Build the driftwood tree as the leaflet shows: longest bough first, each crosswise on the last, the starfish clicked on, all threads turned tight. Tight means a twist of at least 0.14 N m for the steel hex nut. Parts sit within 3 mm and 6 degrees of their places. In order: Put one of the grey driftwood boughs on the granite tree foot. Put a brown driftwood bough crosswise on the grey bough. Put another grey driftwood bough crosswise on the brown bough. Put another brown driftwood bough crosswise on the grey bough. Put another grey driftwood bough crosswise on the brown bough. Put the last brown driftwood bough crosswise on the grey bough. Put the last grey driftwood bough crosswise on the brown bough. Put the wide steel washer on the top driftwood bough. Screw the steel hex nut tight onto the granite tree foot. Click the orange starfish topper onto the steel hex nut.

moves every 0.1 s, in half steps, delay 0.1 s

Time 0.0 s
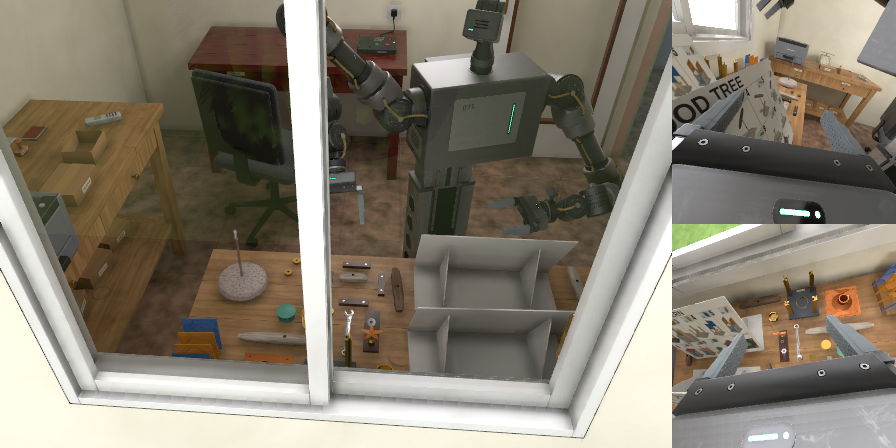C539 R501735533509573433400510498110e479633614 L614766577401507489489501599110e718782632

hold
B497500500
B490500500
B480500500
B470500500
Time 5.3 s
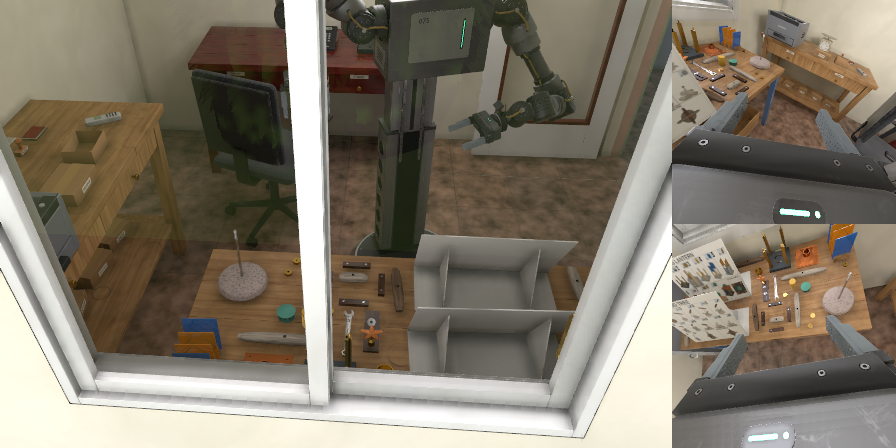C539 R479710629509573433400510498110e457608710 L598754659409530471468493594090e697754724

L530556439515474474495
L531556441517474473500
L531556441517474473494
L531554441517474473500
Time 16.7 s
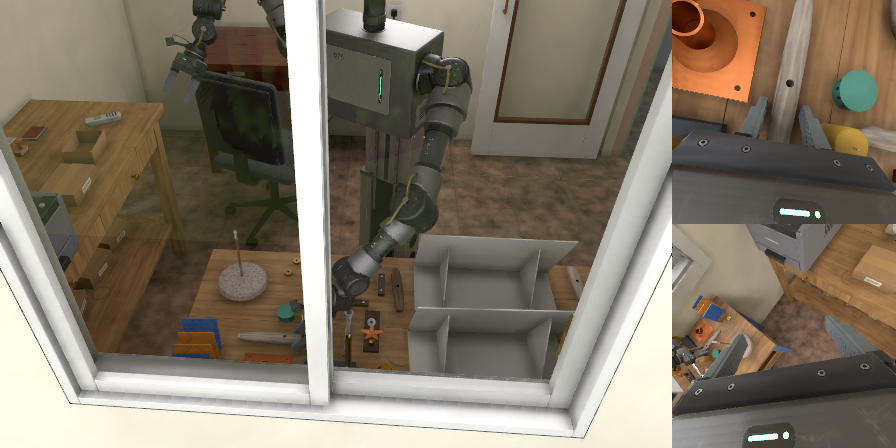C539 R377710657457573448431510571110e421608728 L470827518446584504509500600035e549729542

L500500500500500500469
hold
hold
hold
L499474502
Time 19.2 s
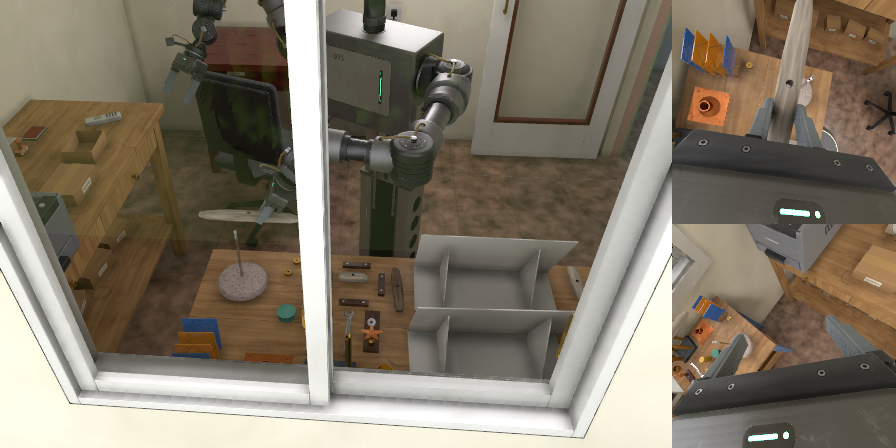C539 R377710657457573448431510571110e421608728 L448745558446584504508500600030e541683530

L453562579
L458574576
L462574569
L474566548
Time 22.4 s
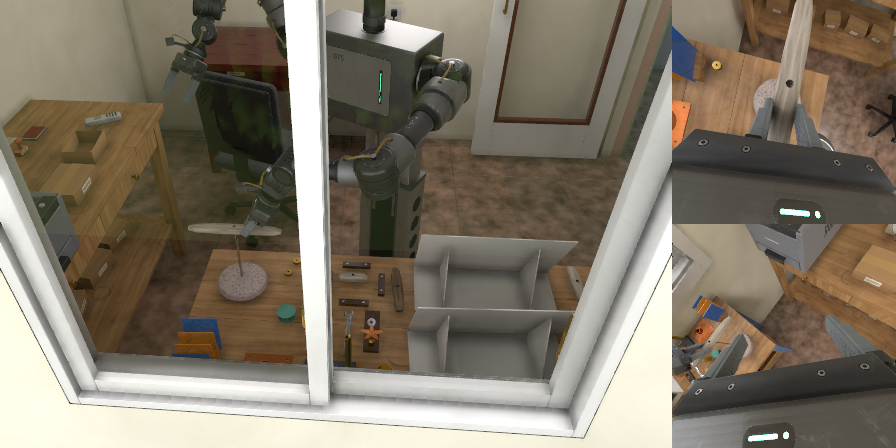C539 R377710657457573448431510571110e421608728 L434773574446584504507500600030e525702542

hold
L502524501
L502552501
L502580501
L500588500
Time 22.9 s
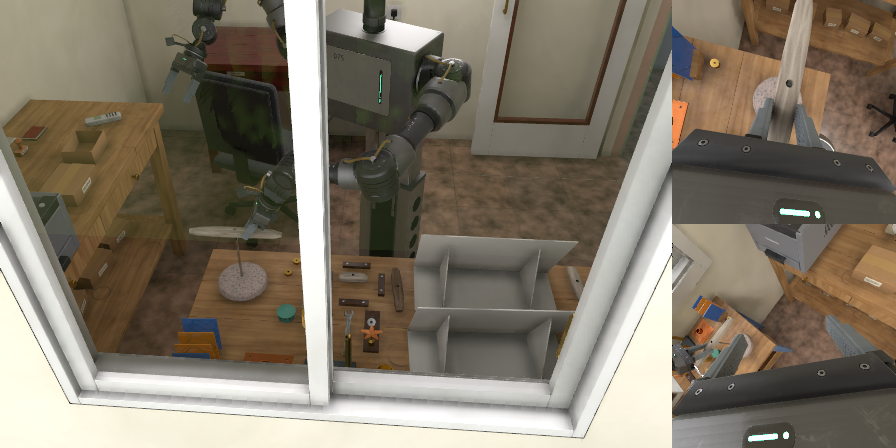C539 R377710657457573448431510571110e421608728 L434777574446584504507500600030e525705543

L500594500
L501592498
L502594501
L502592501
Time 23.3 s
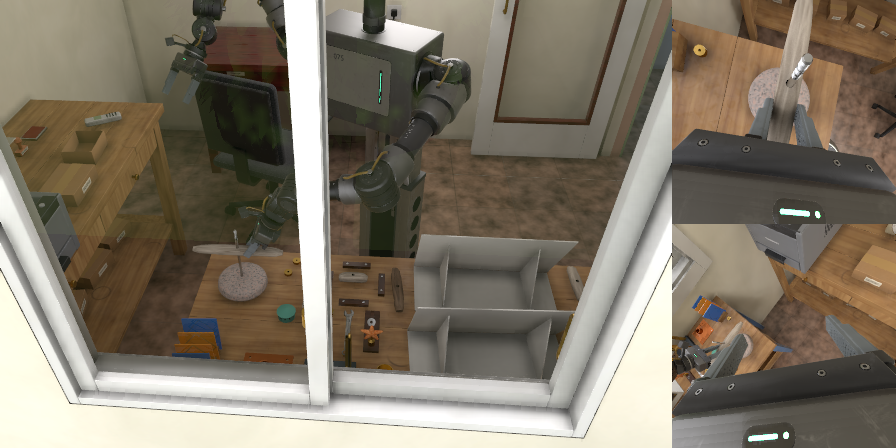C539 R377710657457573448431510571110e421608728 L434797574446584504507500600030e526719549

L502586501
L501574498
L500552500
L500532500
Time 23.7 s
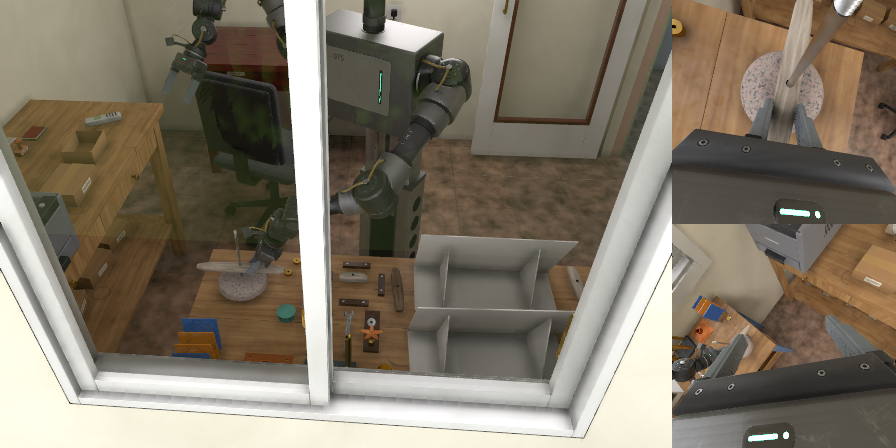C539 R377710657457573448431510571110e421608728 L434814574446584504507500600030e525727555

L502514501
hold
hold
hold
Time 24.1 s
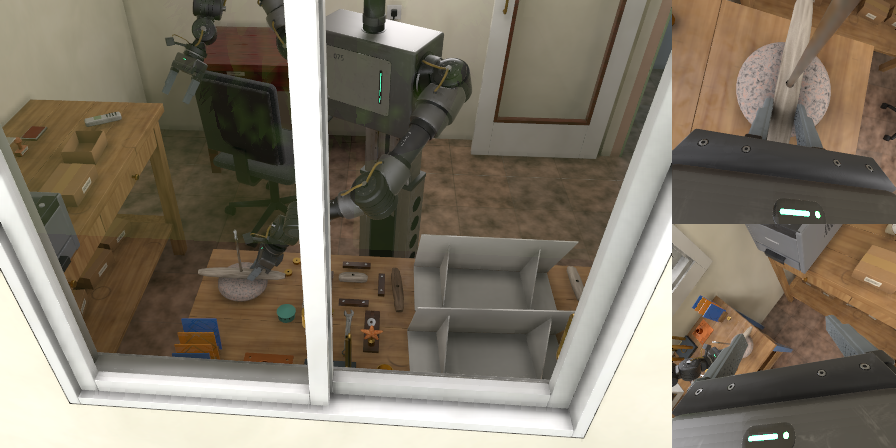C539 R377710657457573448431510571110e421608728 L434817574445584504507500600030e525728556

L501500498500498500522
hold
hold
hold
hold
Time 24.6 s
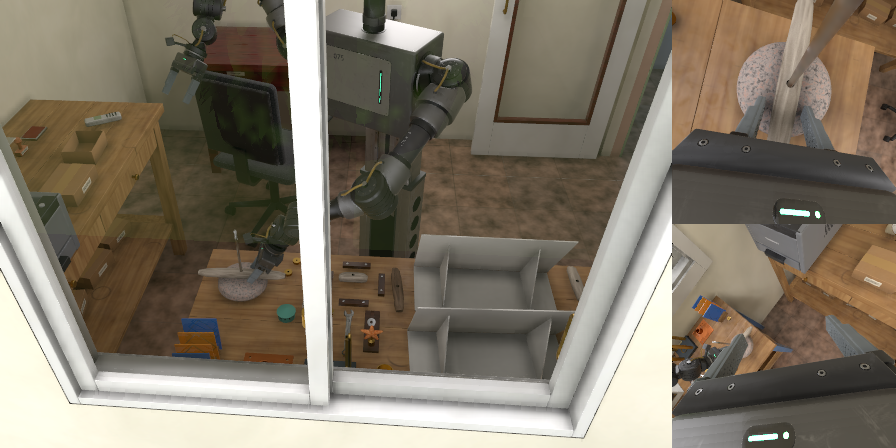C539 R377710657457573448431510571110e421608728 L434817574445584503506500600052e525728556

hold
L506488500
L520468497
L538444488500502500500
L554426475500504500500
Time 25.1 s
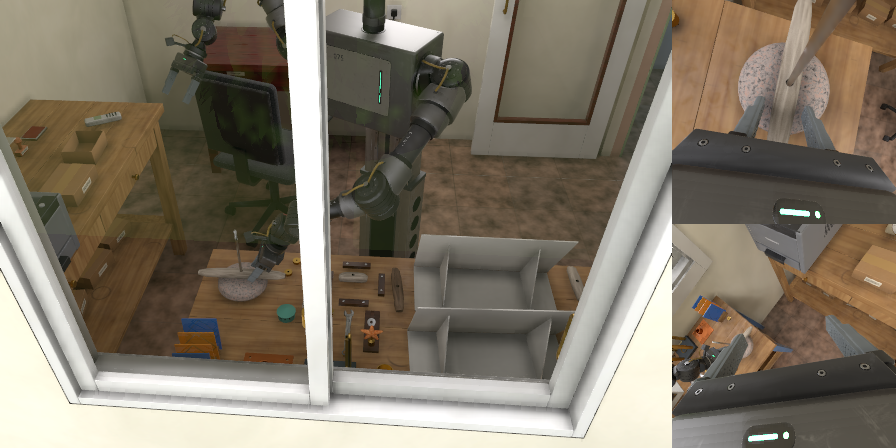C539 R377711657457573448431510571110e421608728 L436813573445584503506500600052e529725550

L560416462500508500500e556436431
L560416451500510500500
L559418447501510498500
L558420444501512498500
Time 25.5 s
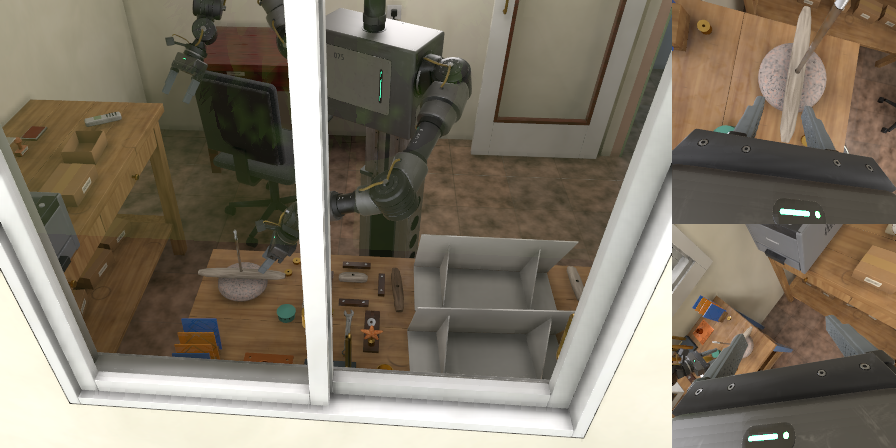C539 R377710657457573448430510571110e420608728 L448797566445584506511501599052e540713537

L558416444501512498500
L561418443502512501500
L561418443502512501500
L561420443501510498500
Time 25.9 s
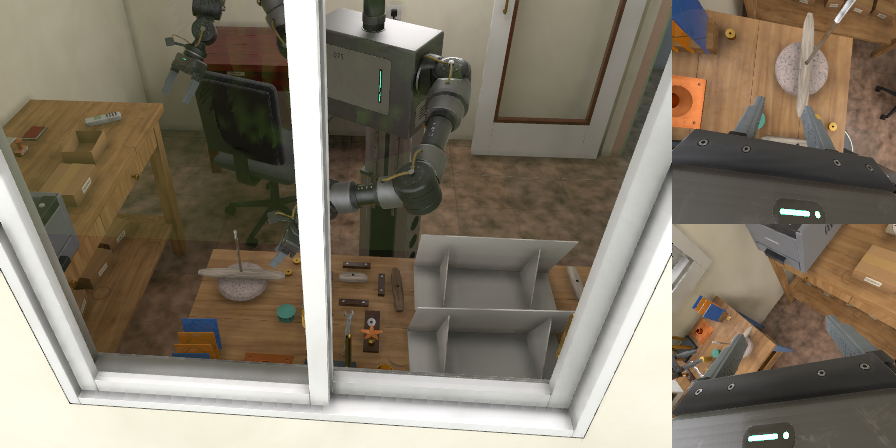C539 R377711657457573448431510571110e420608728 L457783556446584509518501598052e550703530

L558418444501510498500
L557418446500510500500
L560418445500510500500
L560420445501508498500
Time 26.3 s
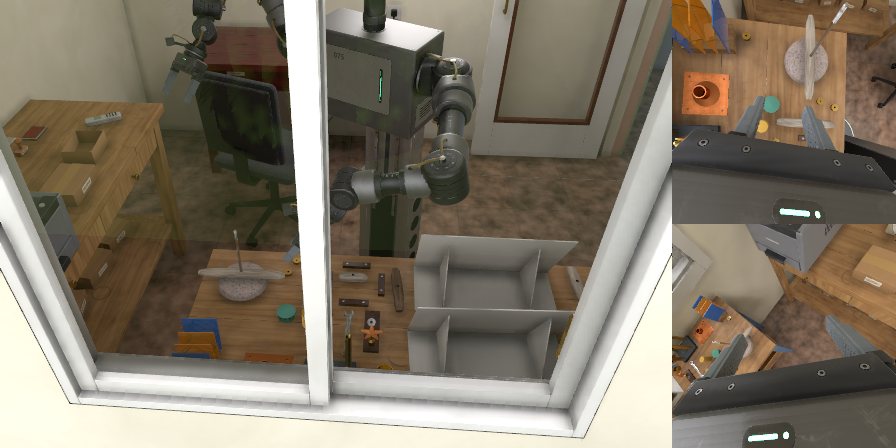C539 R377710657457573448430510571110e420608728 L469767545447584513524501597052e565691524

L552428450503508499500
L539444461
L525466477500504500500
L510484491
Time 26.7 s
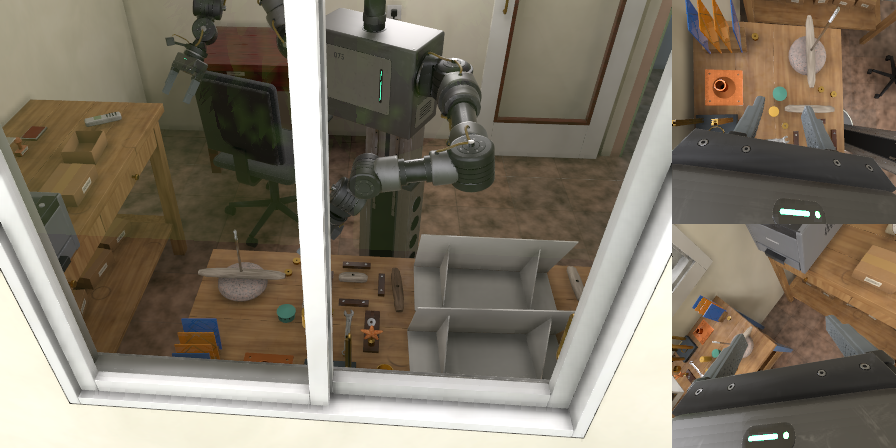C539 R377710657457573448430510571110e420608728 L480752535448584516529500596052e577680523

hold
hold
hold
hold
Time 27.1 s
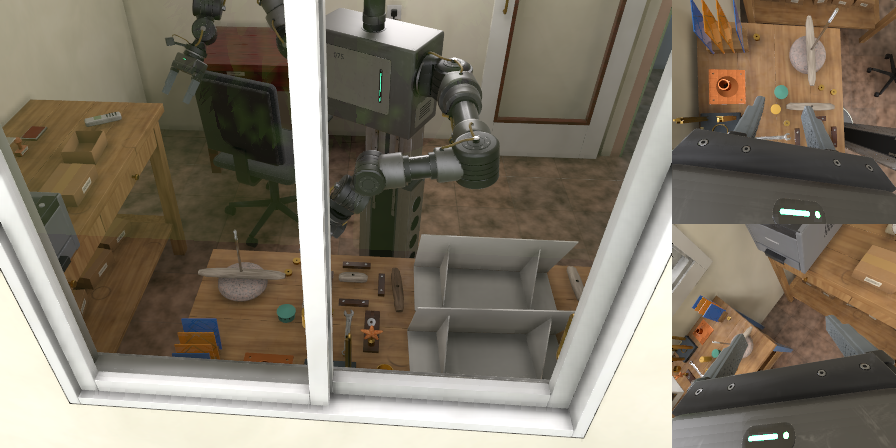C539 R377711657457573448431510571110e420608728 L481751534448584516530500595052e578680523

B500500504
B500500511
B500500520
B501500528
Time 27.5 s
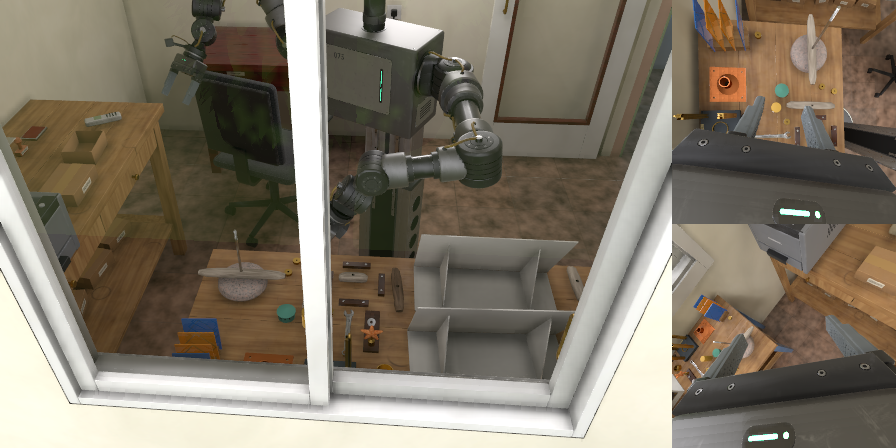C539 R377711654458573447429510570110e420608727 L483751533448584515528500596052e579680523

R501498496 L503500497 B501500536
B501500542
R502500496 L503500497 B501500550
B501500556
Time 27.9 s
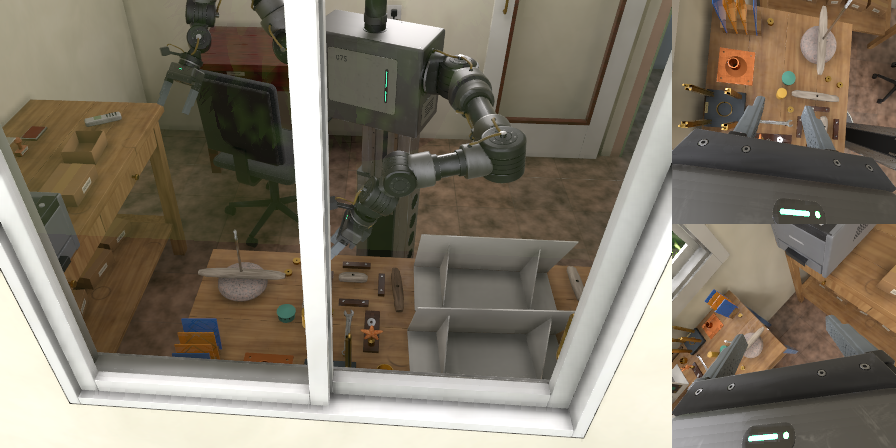C539 R379710637464573443422510562110e414608715 L498751528446584509518500598052e593680528

L502500501 B501500563
B501500568
R503498499 L503500499 B501500572
L503500500 B502500577
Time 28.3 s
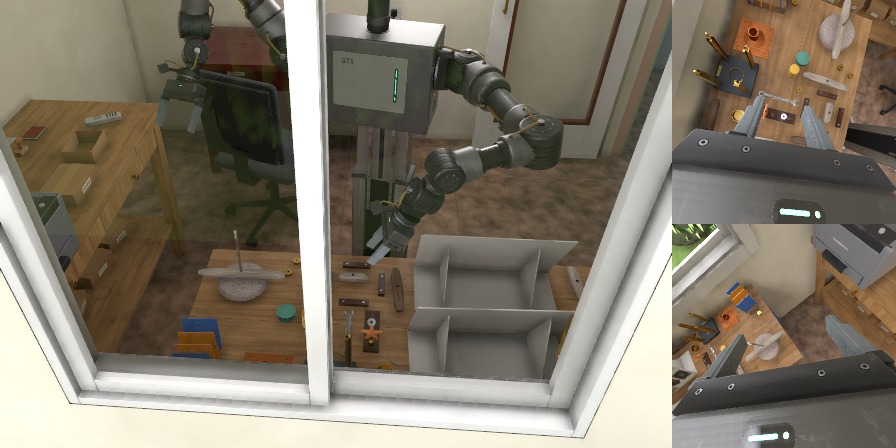C539 R389711604477573436411510544110e407608686 L529751523446584498497500600052e624680545

B502500581
R501500499 L503500500 B502500582
B501500586
B502500587
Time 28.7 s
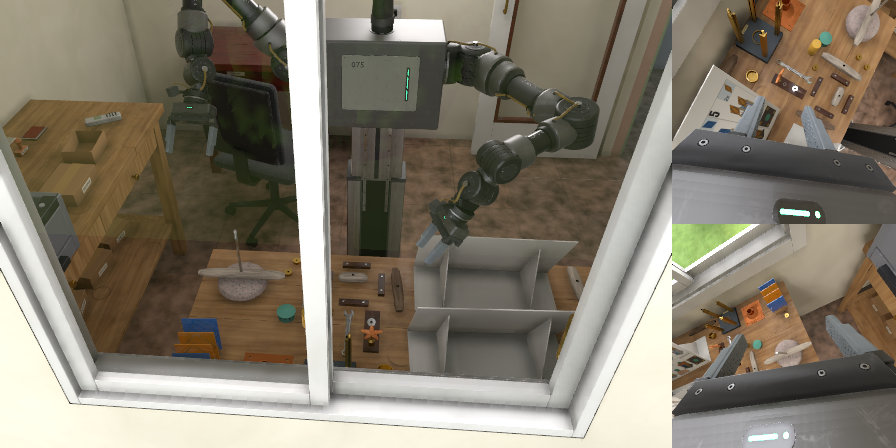C539 R409711570493573433403510521110e406608654 L564751525448584485473500596052e651680569

B502500588
B502500586
B501500587
B501500584
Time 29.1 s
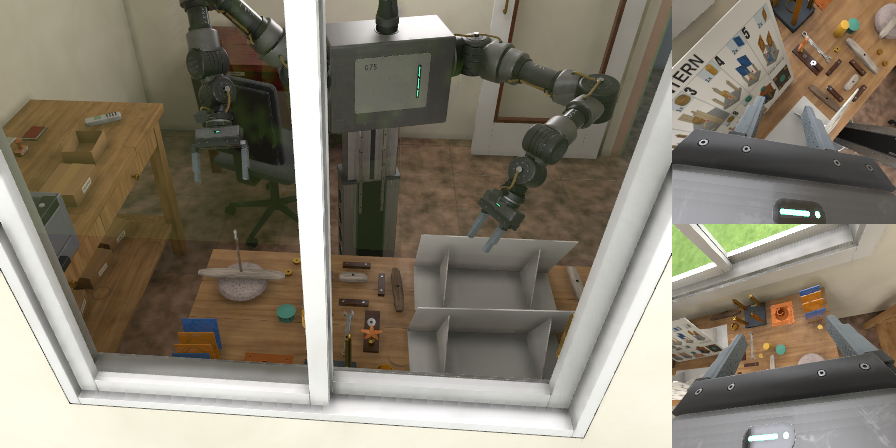C539 R437711541510573433401510496110e413608621 L598751537453584472449500586052e671680601

B502500580
B502500578
B501500574
B501500569
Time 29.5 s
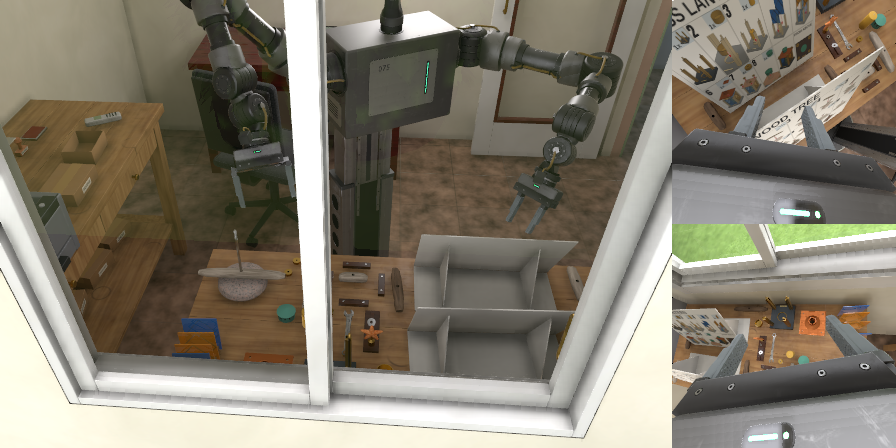C539 R464710524523573436403510476110e423608600 L623751552460584463433500574052e681680626

B502500564
L498500500 B501500557
B501500551
B501500544
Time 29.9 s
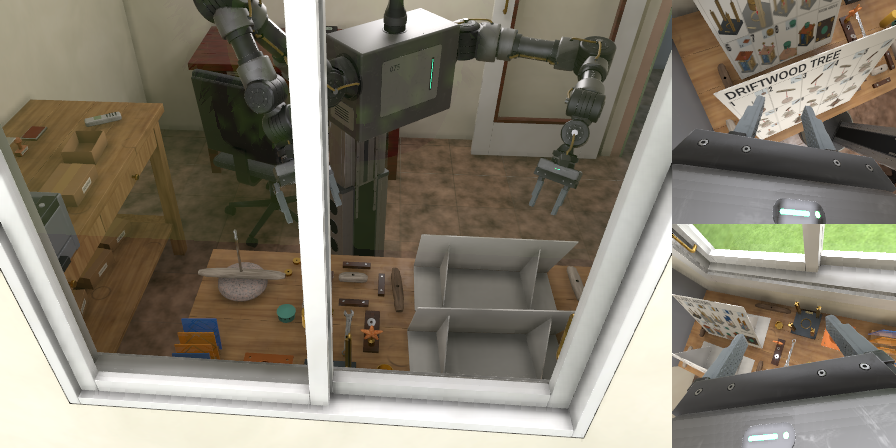C539 R494710513535573442410510458110e441608577 L644751571468584456420500560052e686680659

R496500502 L498498500 B501500537
B500500529
B500500520
B501500513
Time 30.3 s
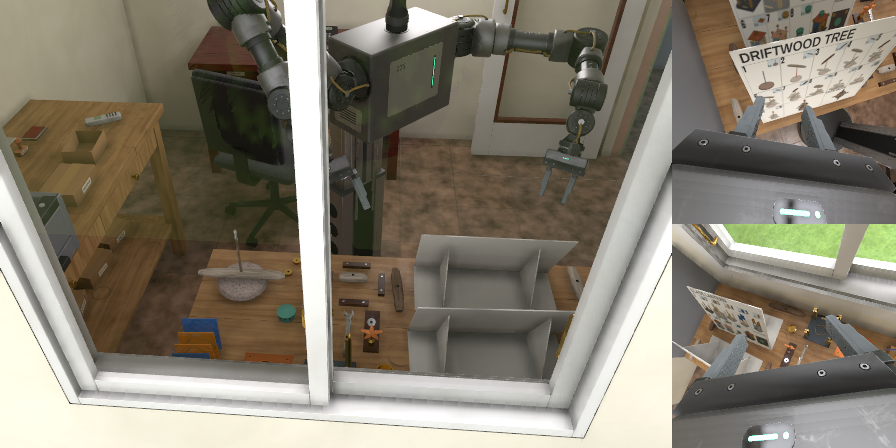C539 R507710510540573445414510450110e449608569 L652751581472584453415500552052e686680673

R496500500 L496500498
hold
hold
hold
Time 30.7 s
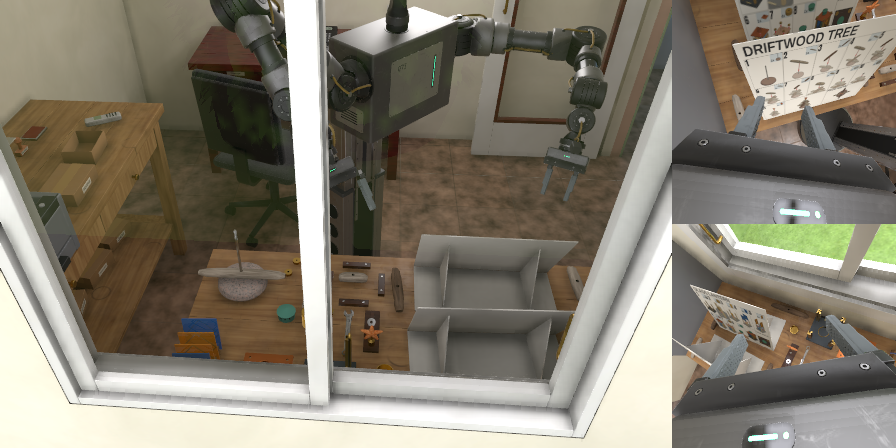C539 R509711509541573446414510449110e450608568 L653751582472584453414500551052e686680673

hold
hold
hold
hold
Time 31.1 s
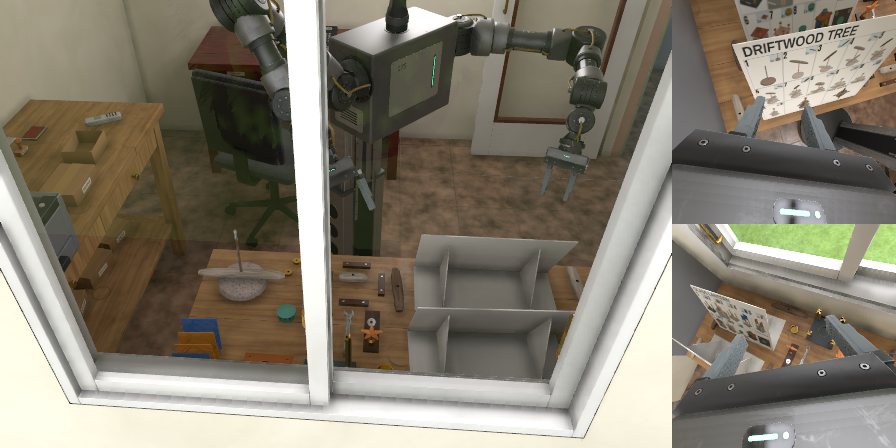C539 R508710510541573446414510449110e449608568 L653751582472584453414500551052e686680673

hold
R496502498
R487504491498500500500
R476508479498500502500e466526498
R463514468496502502500e450540497
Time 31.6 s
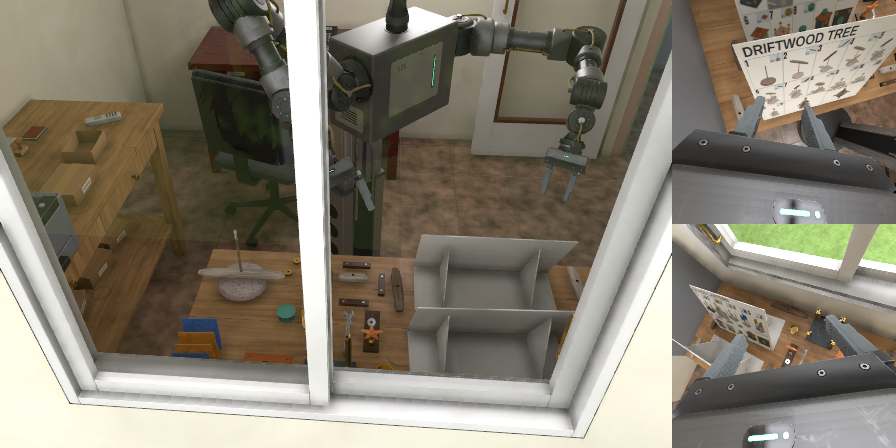C539 R508711509541573445414509449110e448609568 L653751582472584453414500552052e686680673

R452524459498502504500e438556493
R445538452498500504500e431572491
R445552452500498504500e427590486
R449568452501496506500e428606478
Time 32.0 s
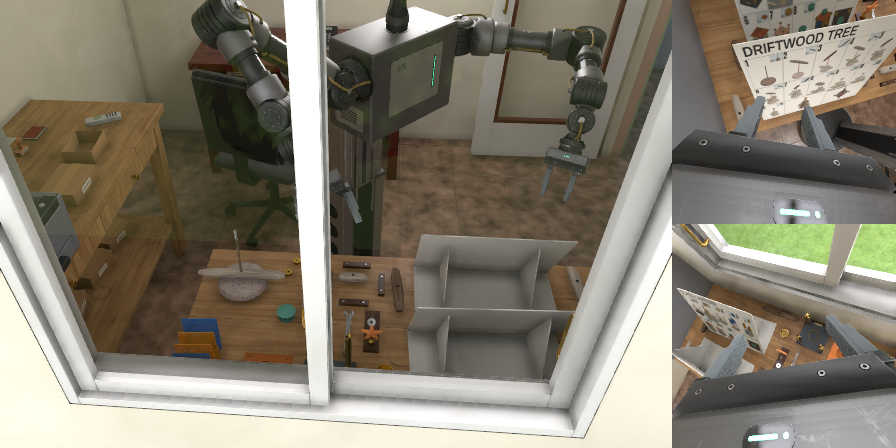C539 R499715501539573444414507449110e437619567 L652751582472584453414500552052e686680673

R459582453503494508500e435620469
R474596459507488509500e450630460
R494608463509482509500e467634452
R517616470511476509500e486640442
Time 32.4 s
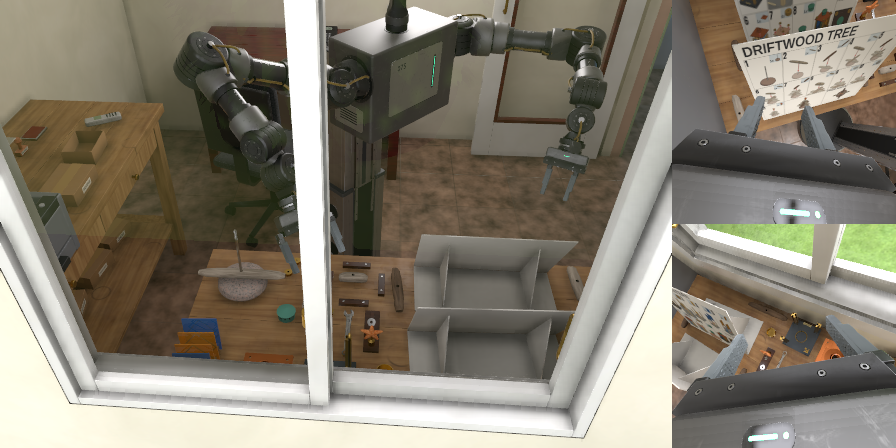C539 R490733491539576449418504444110e422649559 L652751582472584453414500552052e686680673

R541616476511472511500e507634434
R564608481513466511500e528628427
R582596487511460511500e549612421
R592578490509458513500
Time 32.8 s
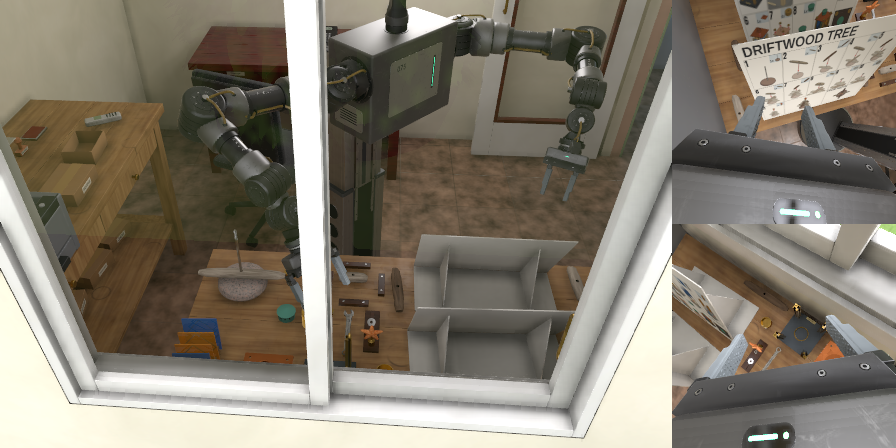C539 R499756486543583464431505428110e427674545 L652751582472584453414500552052e686680673

R595562492507458513500
R597544494505458513500e582560428
R591530496503460512500e585538435
R581514495501464512500e582522444
